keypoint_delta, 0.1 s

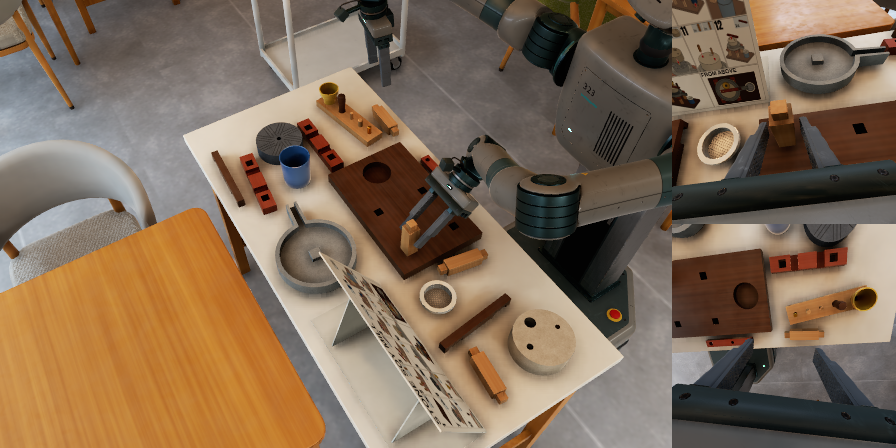R 75 998 1233, 10 99 -4, -28 7 96, 96. L 142 1169 822, -63 69 -36, -50 0 86, 50. Base. Camera 1258, -3 81 59, 100 4 0

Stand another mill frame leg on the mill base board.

R488527553490492499558498466 L524472512 B500500500
